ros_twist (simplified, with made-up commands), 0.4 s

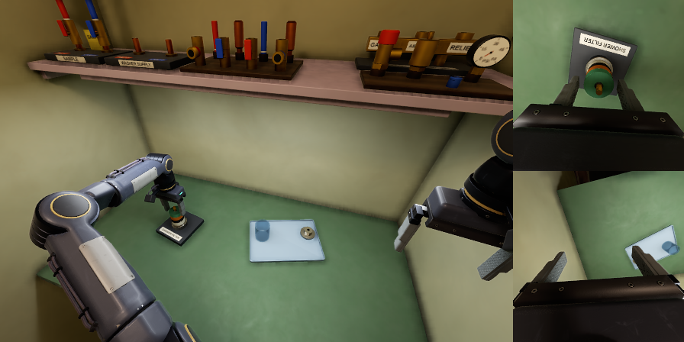R 356 -163 416, 0 0 -100, 0 100 0, 110. L 444 567 113, 0 0 -100, -9 100 0, 63. Base. Camera 51 37 742, 73 33 -60, 41 -91 0

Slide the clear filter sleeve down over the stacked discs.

right_twist: {linear: {x: 0.000, y: 0.000, z: 0.000}, angular: {x: 0.00, y: 0.00, z: 0.00}}
right_gripper: {position: 0.110}
left_twist: {linear: {x: 0.018, y: -0.057, z: 0.119}, angular: {x: 0.02, y: 0.01, z: 0.00}}
left_gripper: {position: 0.074}
cmd_vel: {linear: {x: 0.000, y: 0.000}, angular: {z: 0.000}}
